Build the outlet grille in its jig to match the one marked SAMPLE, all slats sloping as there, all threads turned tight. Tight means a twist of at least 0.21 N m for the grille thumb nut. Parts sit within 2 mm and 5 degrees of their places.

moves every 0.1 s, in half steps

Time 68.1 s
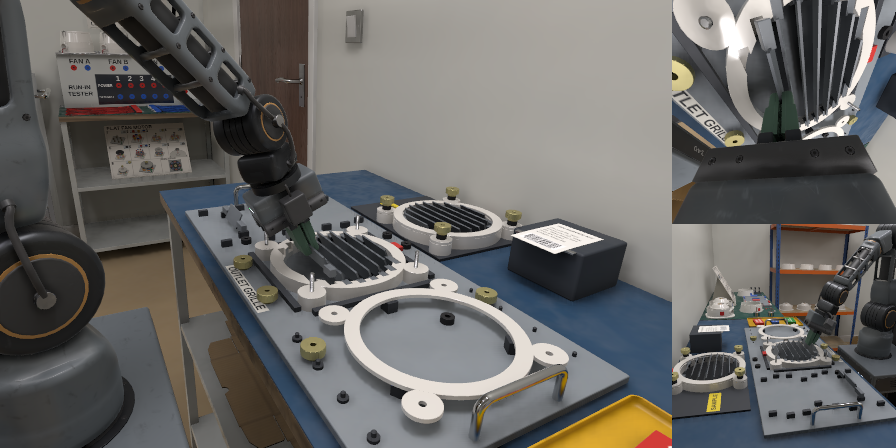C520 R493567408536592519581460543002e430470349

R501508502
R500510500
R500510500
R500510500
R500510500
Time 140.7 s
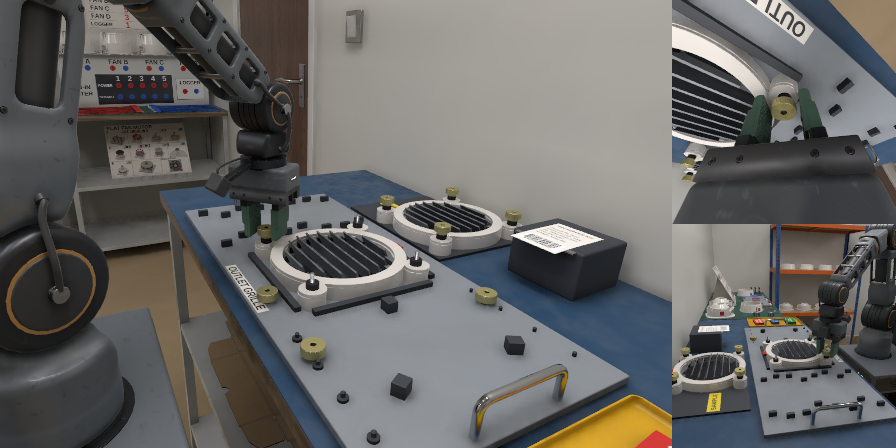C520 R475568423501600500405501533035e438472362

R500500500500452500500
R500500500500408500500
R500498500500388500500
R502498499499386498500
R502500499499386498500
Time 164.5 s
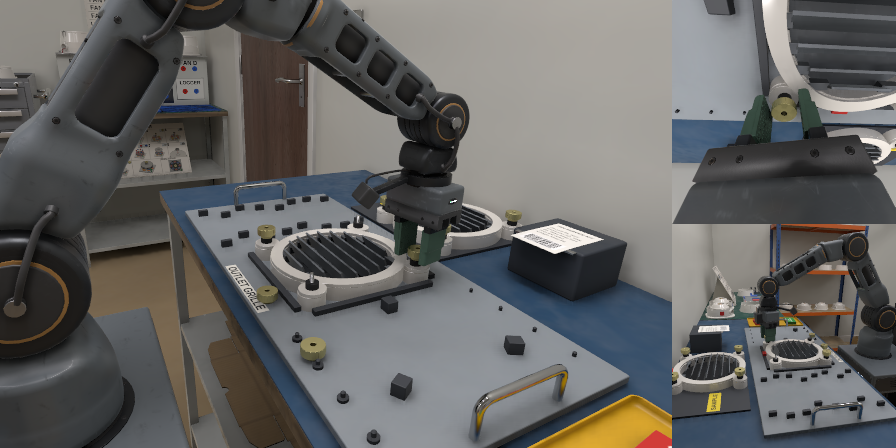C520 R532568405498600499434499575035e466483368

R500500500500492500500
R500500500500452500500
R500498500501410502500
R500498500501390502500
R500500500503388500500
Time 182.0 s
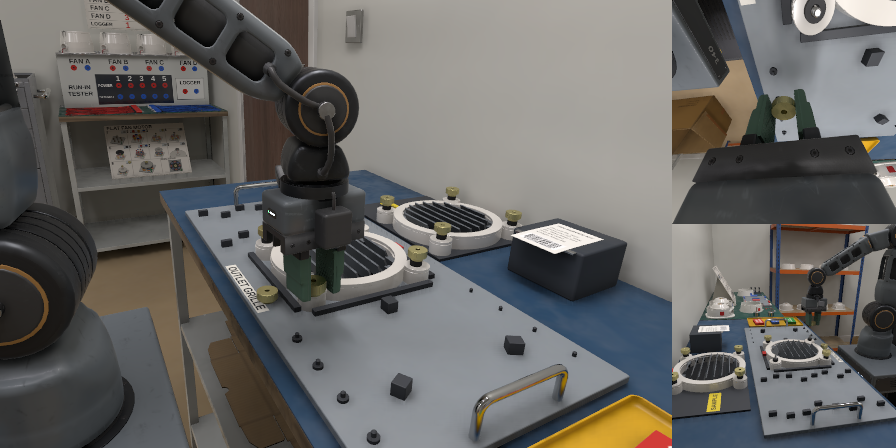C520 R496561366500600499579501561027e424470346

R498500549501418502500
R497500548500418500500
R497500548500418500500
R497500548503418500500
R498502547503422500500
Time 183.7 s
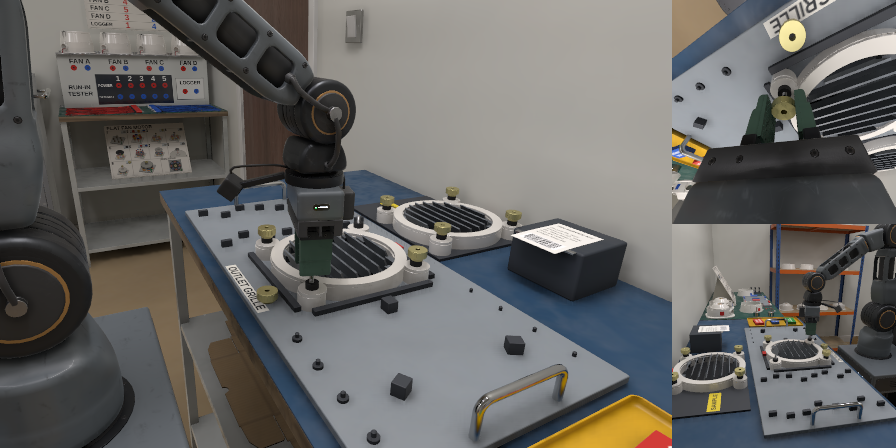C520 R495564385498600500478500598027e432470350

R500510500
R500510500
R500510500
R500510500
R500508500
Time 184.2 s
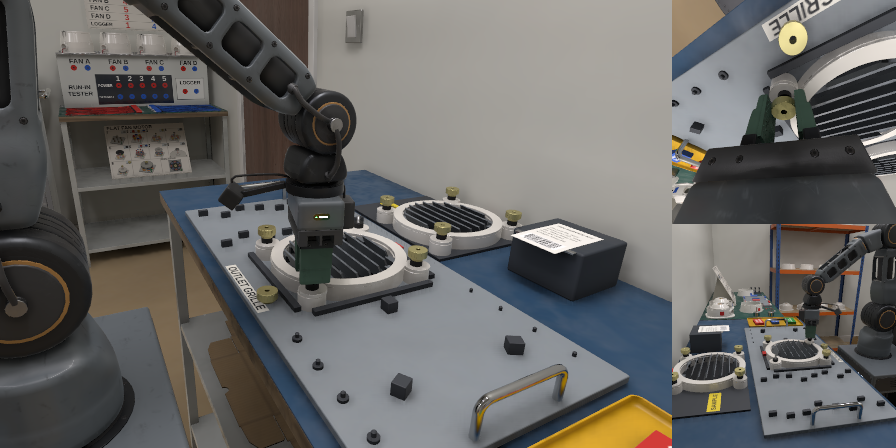C520 R495567385498600499478500598027e434470351

R500506500
hold
hold
R500504500500546500500
R500504500498592501500
R500504500497608500500
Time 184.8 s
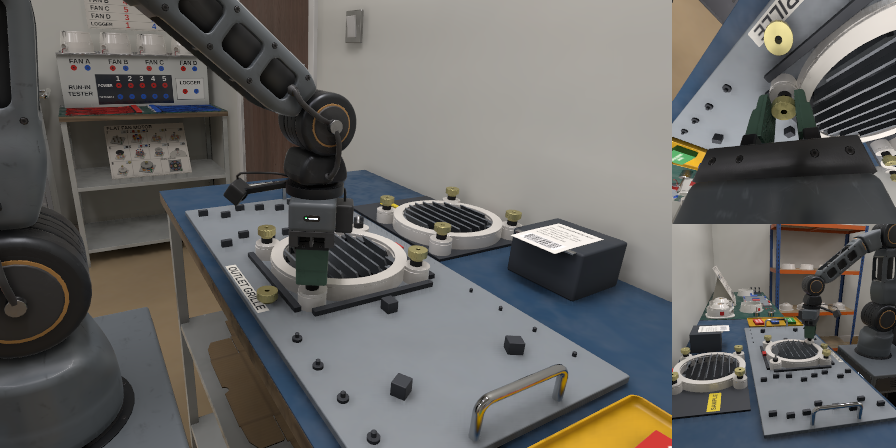C520 R495567385498600500501500600027e434470351

R500504500497608500500
R500504500497608500500
R500504500497610500500
R500504500497610500500
R500504500497610500500
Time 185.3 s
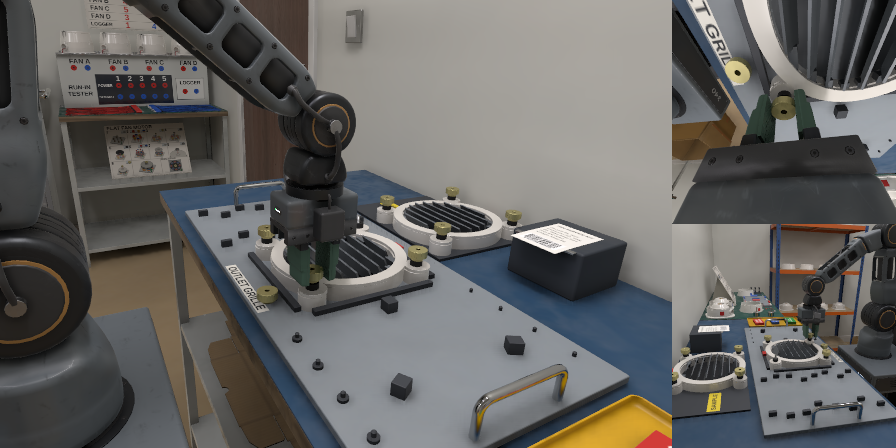C520 R495567385499600499591502542027e434470351

R500504500498610501500
R500504500498610501500
R500504500498610501500
R500504500498610501500
R500504500497610500500
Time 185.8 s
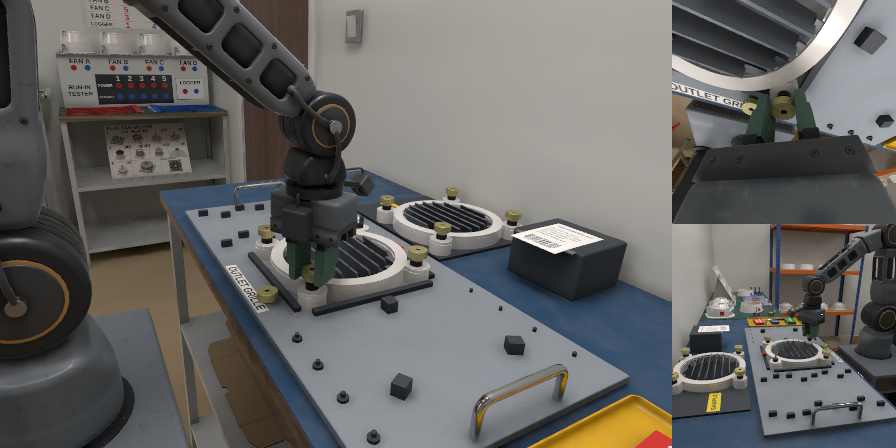C520 R495567385498600500583501444027e434470351

R500504500497610500500
R500504500498610501500
R500502500498610501500
R500502500497610500500
R500502500497610500500
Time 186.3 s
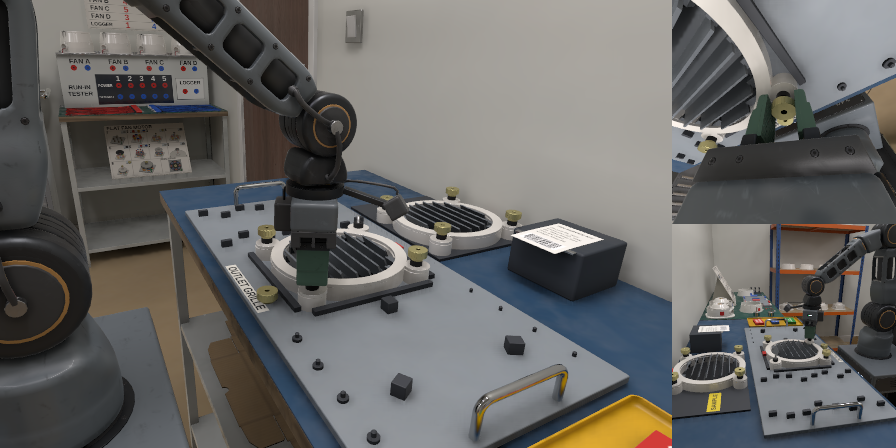C520 R495567385498600499493499400027e435470351

R500502500497608500500
R500502500497608500500
R500502500497608500500
R500502500497608500500
R500502500497608500500
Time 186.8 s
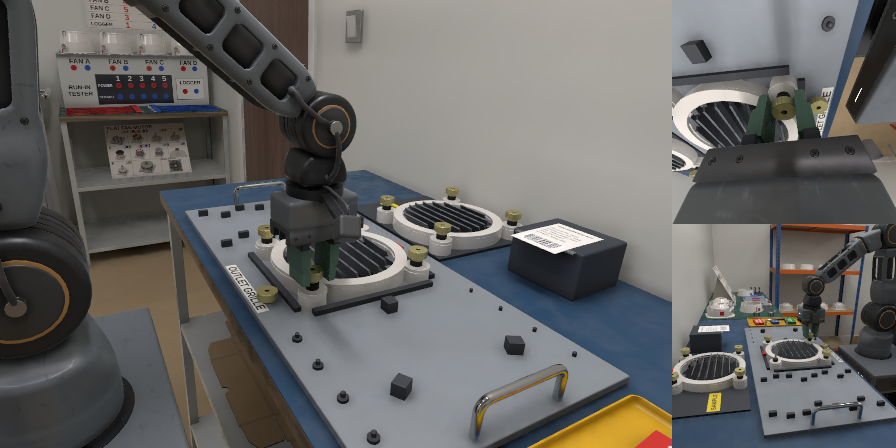C520 R495567385498600500411498454027e434470351

R500502500497608500500
R500502500497608500500
R500502500497608500500
R500502500497608500500
R500502500498602501510
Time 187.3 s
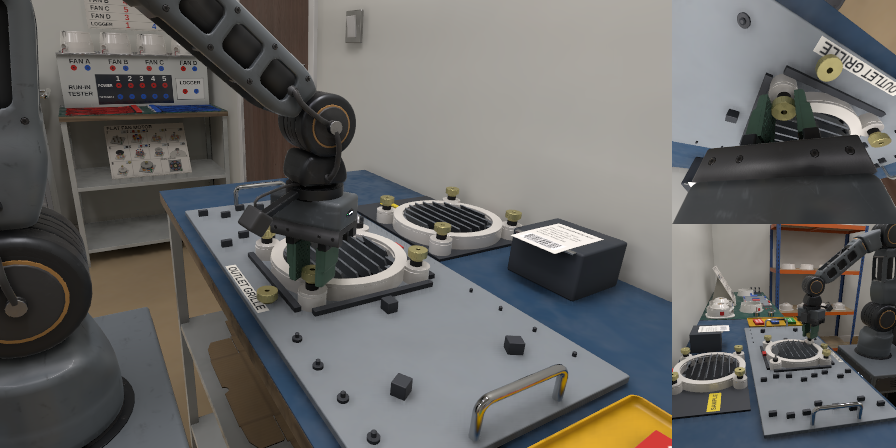C520 R495567385498600499415499552027e434470351

R500502500498564501508
hold
R500502500500502500500
hold
hold
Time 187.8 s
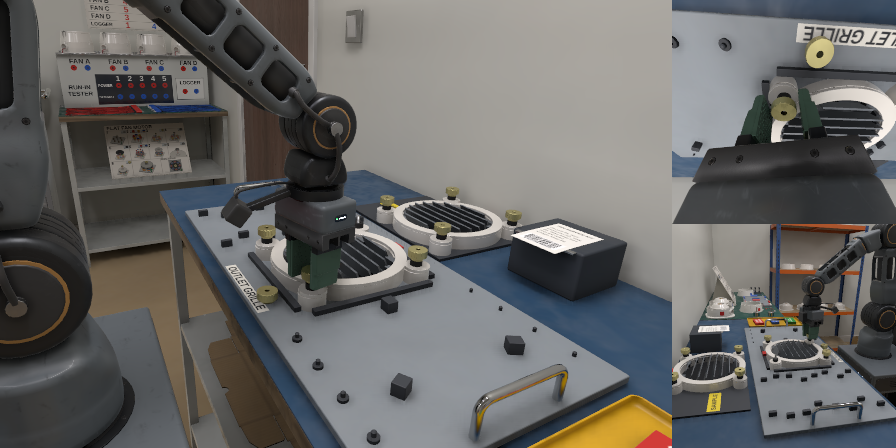C520 R495568385498600499433499574034e435470351

R500500500500492500500
R500500500500452500500
R500500500500408500500
R500500500503388500500
R500500500503386500500
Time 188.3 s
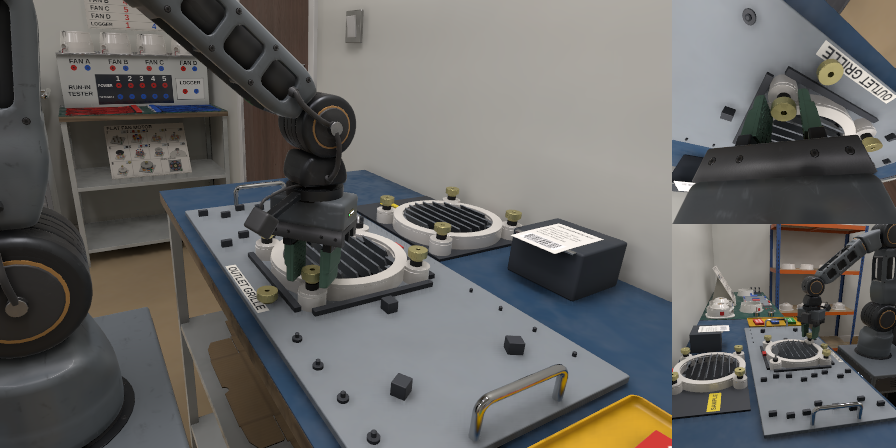C520 R495568385498600499403498525035e435470351

R500498500501386502500
R500498500501386502500
R500500500503386500500
R500500500503386500500
R500500500501384502500
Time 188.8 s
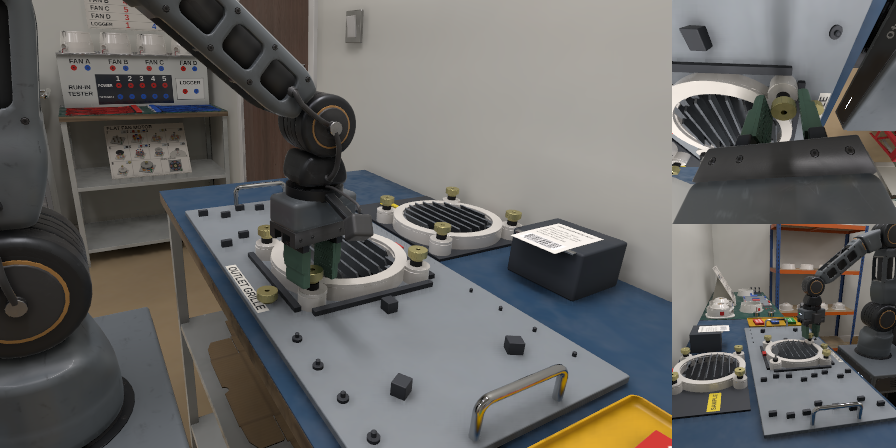C520 R495567385498600499432498426035e435470351

R500500500501384502500
R500500500503386500500
R500500500503386500500
R502500499502386499500
R502500499502386499500
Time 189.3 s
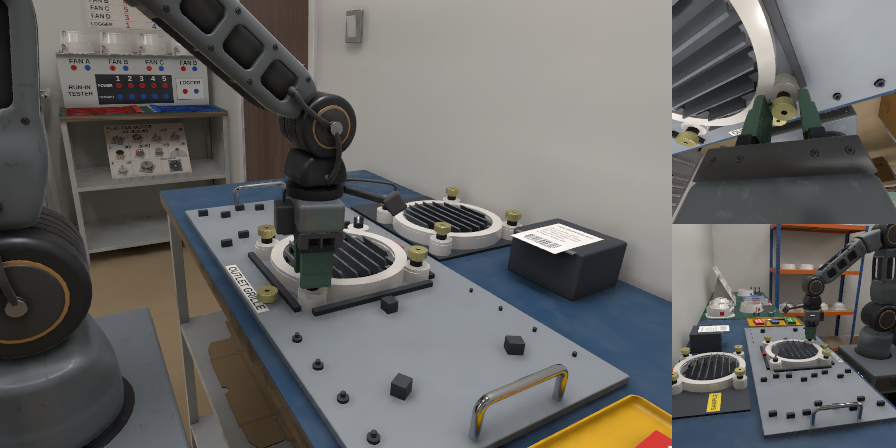C520 R495568385498600499534500406035e435470351

R500500500501386502500
R500500500501386502500
R500500500501384502500
R500500500502384499500
R500500500502386499500
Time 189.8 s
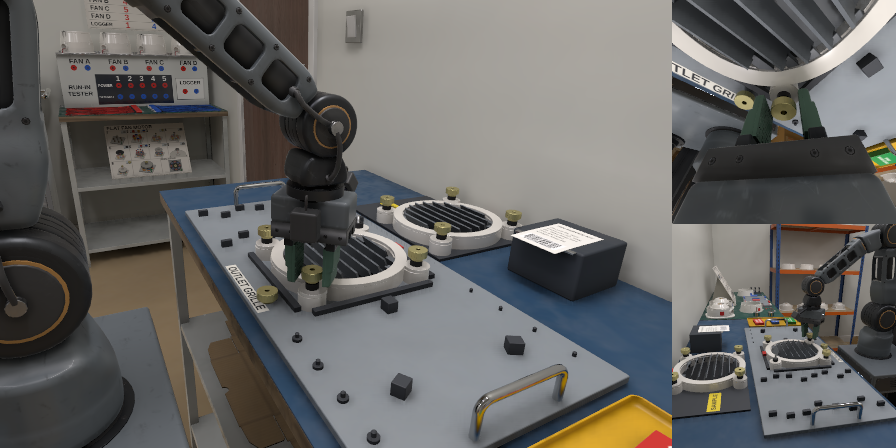C520 R495568385498600499599502487035e435470351

R500500500501386502500
R500500500501386502500
R500500500503386500500
R500500500503386500500
R500500500501392502466
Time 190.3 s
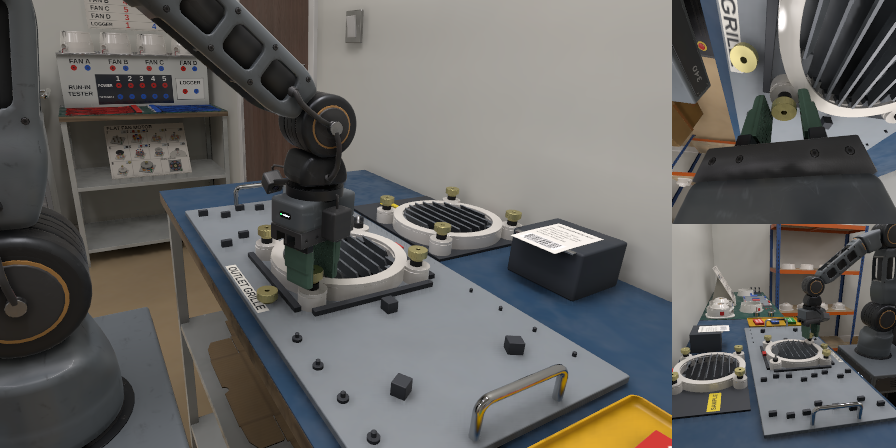C520 R495568385498600499566502575035e435470351

R500500500500434500500
R500500500502478499500
hold
R500500500500500500500
hold
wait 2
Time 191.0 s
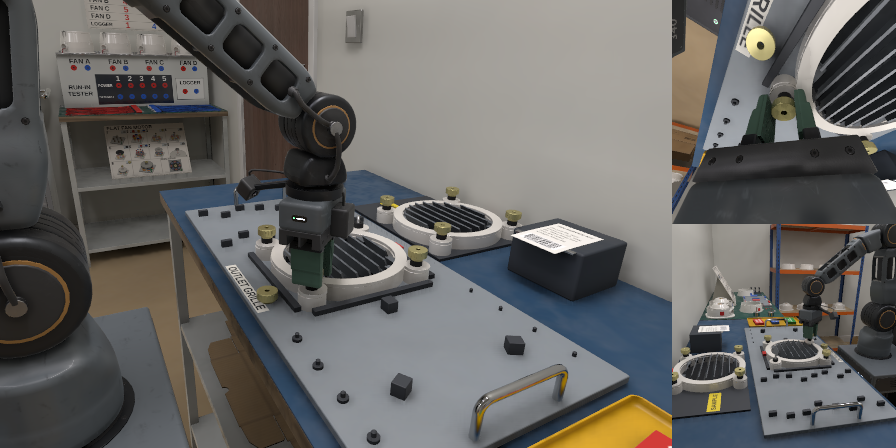C520 R495568385498600499530501595026e435470351

R500500500500548500500
R500502500497598500500
R500502500497614500500
R500502500497614500500
R500502500497614500500
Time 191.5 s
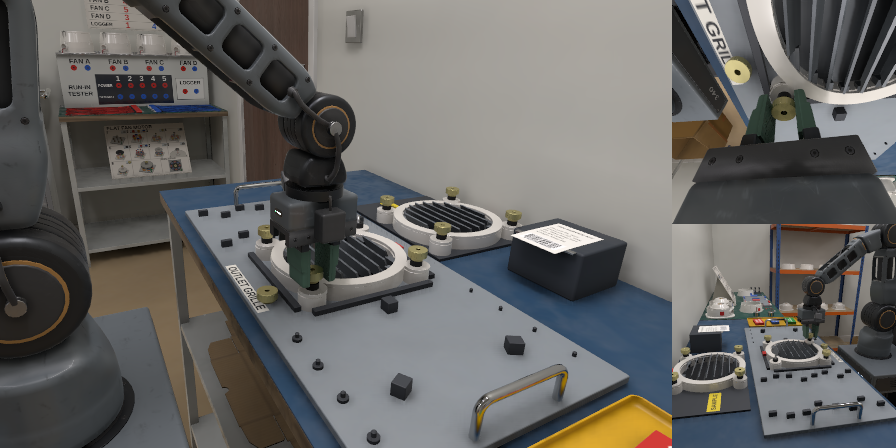C520 R495568385498600500584501554026e434470351

R500502500497614500500
R500502500498614501500
R500502500498614501500
R500502500498616501500
R500502500498616501500
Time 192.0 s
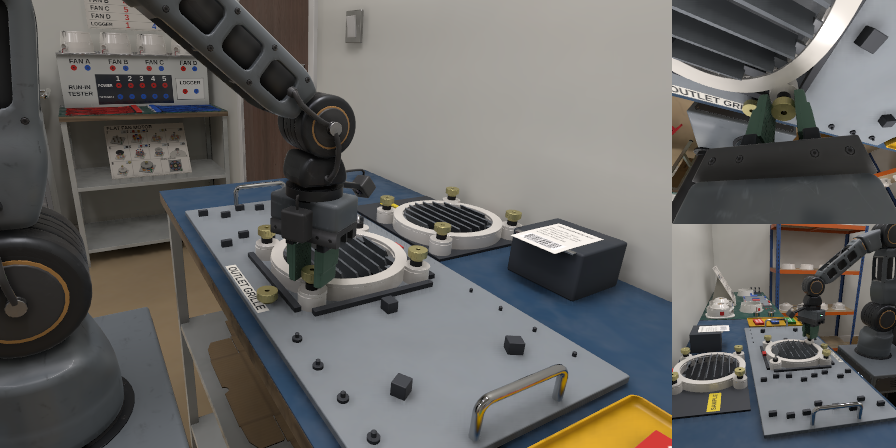C520 R495568385499600500581501441026e435470351

R500502500497614500500
R500502500497614500500
R500502500498614501500
R500502500498614501500
R500502500497616500500
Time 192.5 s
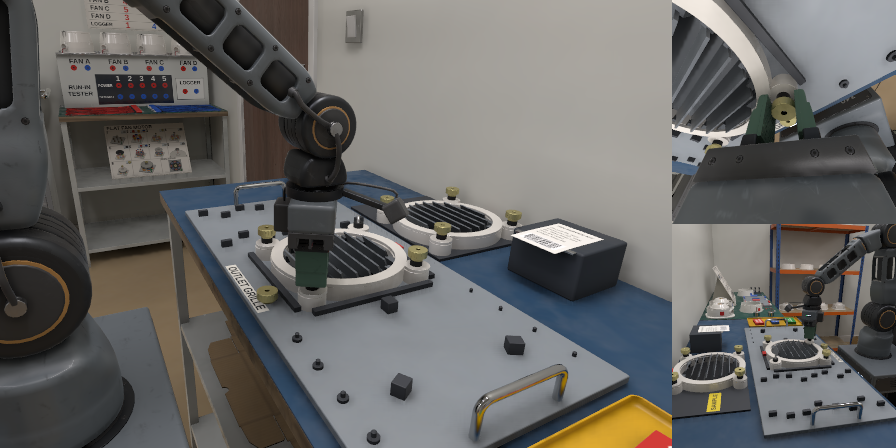C520 R495568385498600500486500401026e435470351

R500502500497616500500
R500502500497614500500
R500502500497614500500
R500502500497614500500
R500502500497614500500
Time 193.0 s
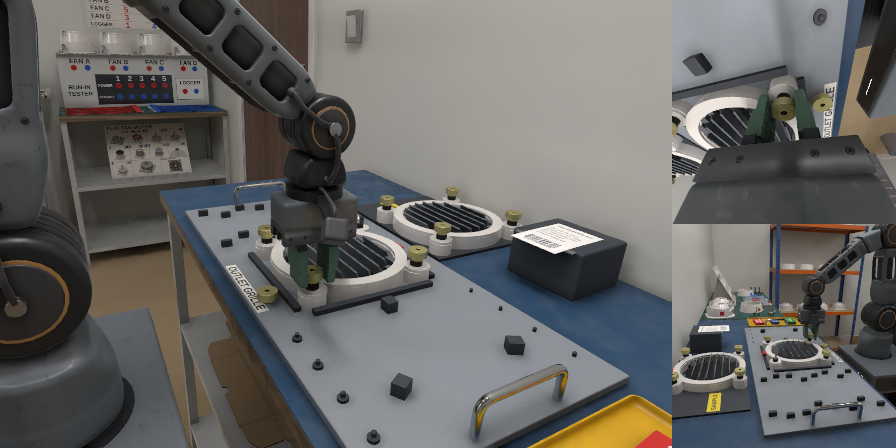C520 R495568385499600500406499467026e435470351

R500502500498614501500
R500502500498616501500
R500502500498616501500
R500502500498606501510
R500502500498566501509
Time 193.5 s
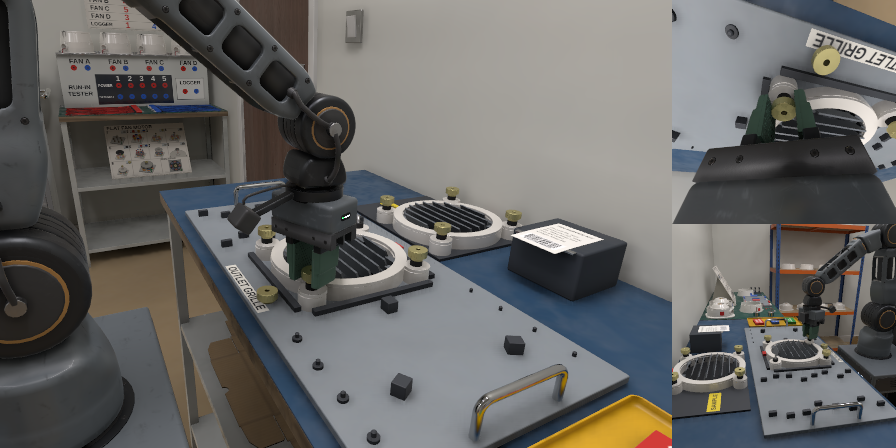C520 R495568385499600500420499560026e435470351

R500502500498524501500
hold
hold
hold
R500498500500492500500
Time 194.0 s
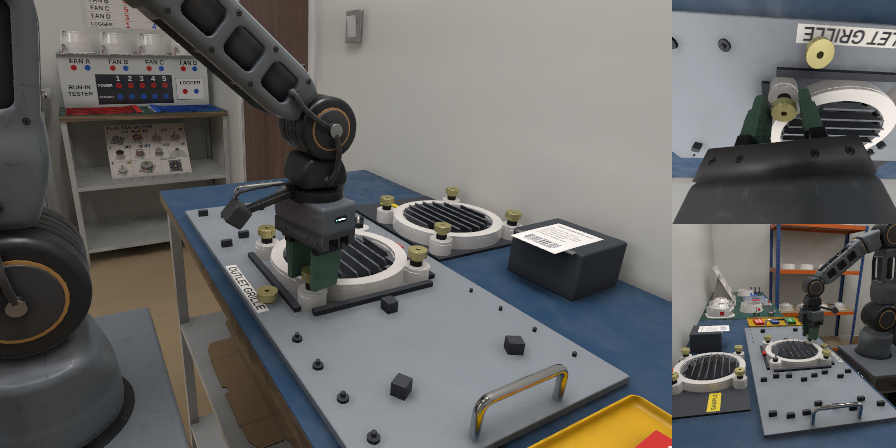C520 R495568385498600499433499574035e435470351

R500498500500452500500
R500498500500410500500
R500500500503390500500
R500500500503388500500
R500500500501388502500
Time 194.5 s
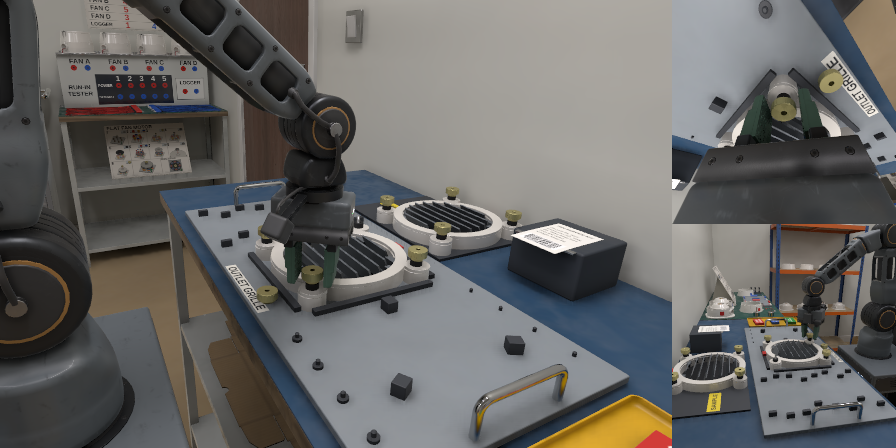C520 R495568385498600499400498506035e435470351

R500500500501386502500
R500500500503386500500
R500500500503388500500
R500500500500388500500
R502500499500388500500
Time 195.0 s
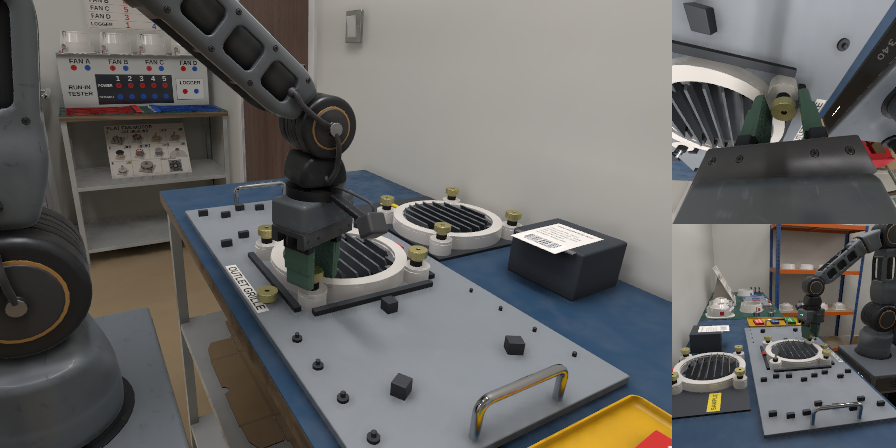C520 R495568385498600499447498415035e435470351

R500500500503388500500
R500500500503388500500
R500500500501388502500
R500500500501388502500
R500500500501388502500
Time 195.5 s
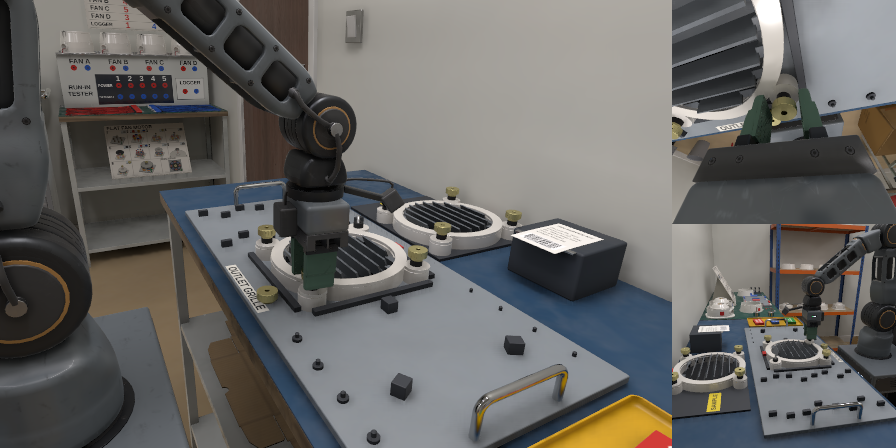C520 R495568385498600499549500413035e435470351

R500500500502388499500
R500500500502386499500
R500500500501386502500
R500500500501388502500
R500500500503388500500
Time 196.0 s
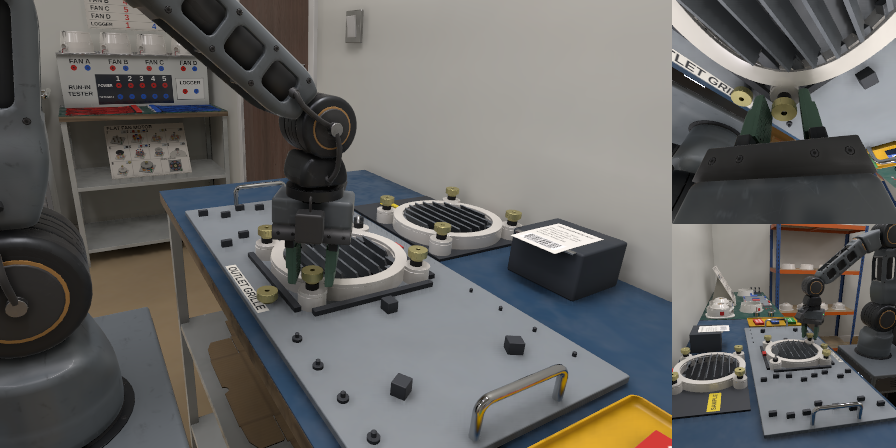C520 R495568385498600499600502502035e435470351

R500500500503388500500
R502500499500396500465
R502500499500434500500
hold
hold
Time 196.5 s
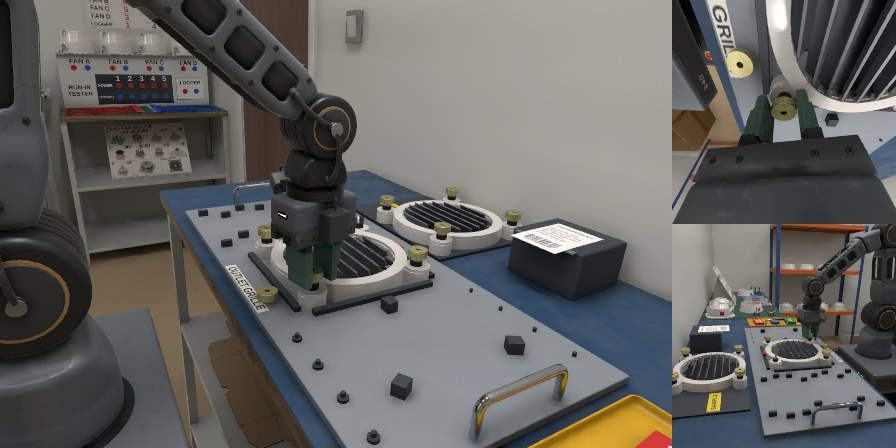C520 R495568385498600499574502567027e435470351

hold
hold
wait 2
R500500500500548500500
R500500500499594498500
R500500500497610500500
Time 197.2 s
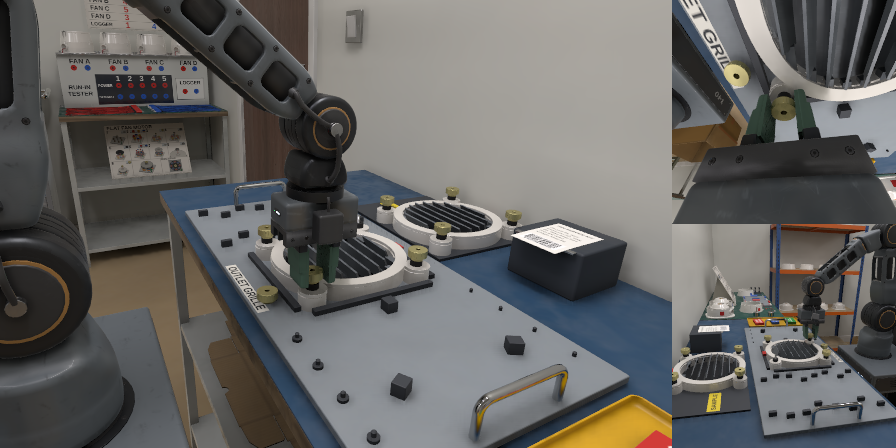C520 R495568385498600499593502537026e435470351

R500500500497612500500
R500500500497614500500
R500500500497612500500
R500500500497612500500
R500500500499612498500
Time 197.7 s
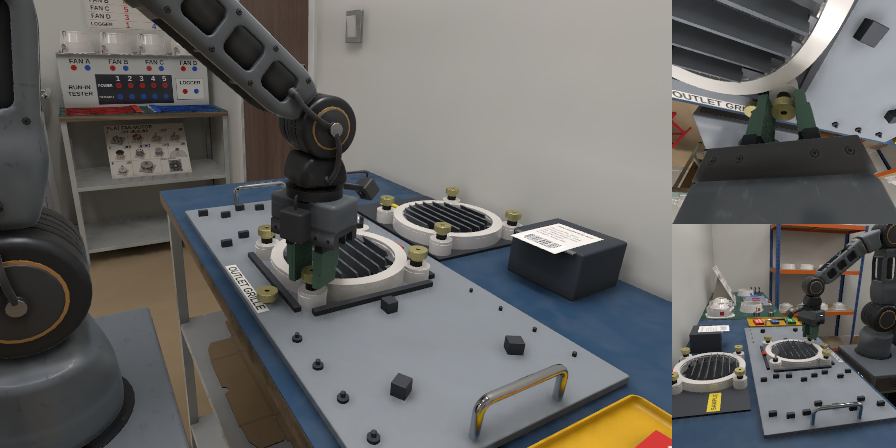C520 R495568385498600499577501437026e435470351

R500500500499614498500
R500500500499614498500
R500500500497612500500
R500500500497612500500
R500500500497612500500
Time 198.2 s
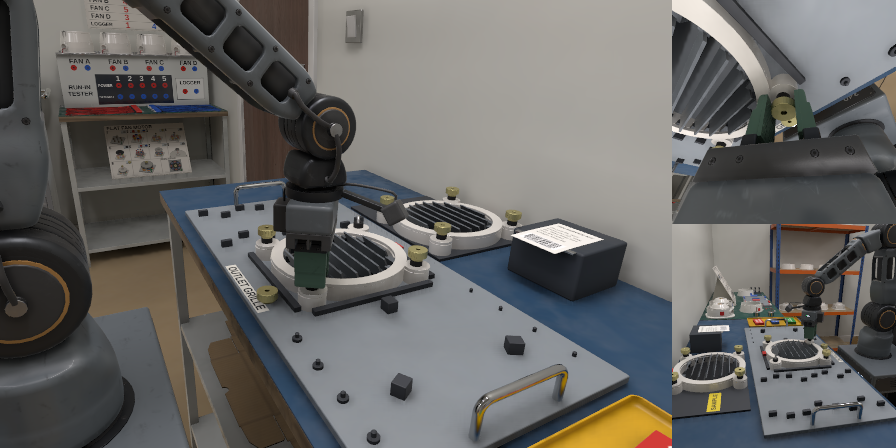C520 R495568385498600500481499402026e435470351

R500500500497612500500
R500500500497612500500
R500500500497612500500
R500500500497614500500
R500500500497614500500
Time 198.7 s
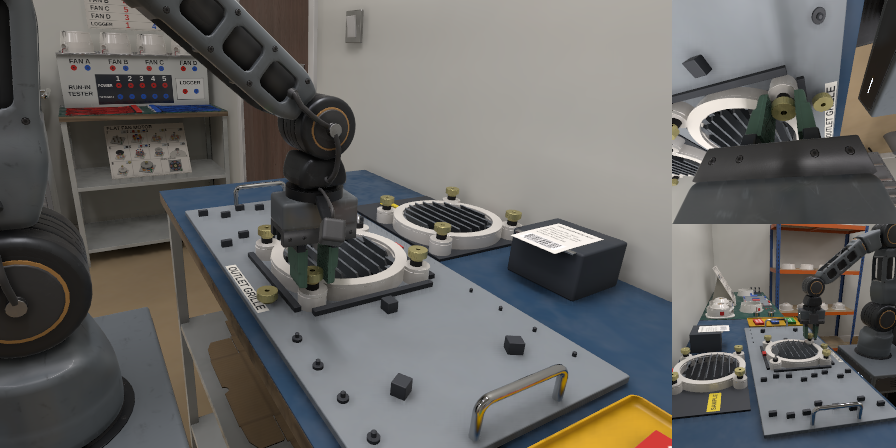C520 R495568385499600500405499469026e435470351

R500500500498612501500
R499500498498612501500
R499500498498612501500
R499500498498606501510
R500500500498566501509
